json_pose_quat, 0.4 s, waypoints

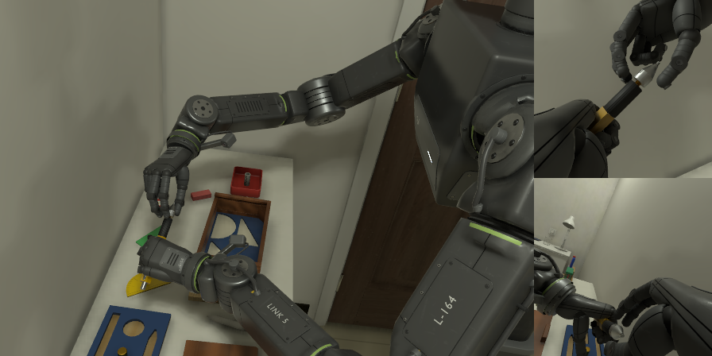R 519 36 991, -14 56 -82, 39 79 47, 25, tips 12 21 104, 20 58 105, 5 58 105, -8 34 55, -18 33 48. L 546 73 914, 53 -49 -69, -82 -10 -57, 17, tips -11 -5 100, 17 -35 53, 4 -35 54, -8 -32 46, -18 -31 47. Base. Camera 338 636 1516, 3 -82 -57, -99 -12 12
{"right": {"position": [0.519, 0.036, 0.991], "rotation": [0.125, -0.172, -0.938, -0.275], "gripper": 0.025, "thumb": [0.012, 0.021, 0.104], "index": [0.020, 0.058, 0.105], "middle": [0.005, 0.058, 0.105], "ring": [-0.008, 0.034, 0.055], "little": [-0.018, 0.033, 0.048]}, "left": {"position": [0.546, 0.073, 0.914], "rotation": [0.031, -0.627, 0.672, -0.393], "gripper": 0.017, "thumb": [-0.011, -0.005, 0.100], "index": [0.017, -0.035, 0.053], "middle": [0.004, -0.035, 0.054], "ring": [-0.008, -0.032, 0.046], "little": [-0.018, -0.031, 0.047]}, "base": [0.000, 0.000, 0.000]}

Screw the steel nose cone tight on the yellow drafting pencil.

{"right": {"position": [0.516, 0.035, 0.992], "rotation": [-0.244, 0.189, -0.918, -0.249], "gripper": 0.026, "middle": [0.005, 0.057, 0.105], "little": [-0.018, 0.033, 0.049]}, "left": {"rotation": [0.031, -0.628, 0.672, -0.391], "gripper": 0.019, "thumb": [-0.012, -0.005, 0.099], "index": [0.017, -0.036, 0.052], "middle": [0.004, -0.036, 0.054], "ring": [-0.009, -0.033, 0.047], "little": [-0.019, -0.034, 0.044]}}
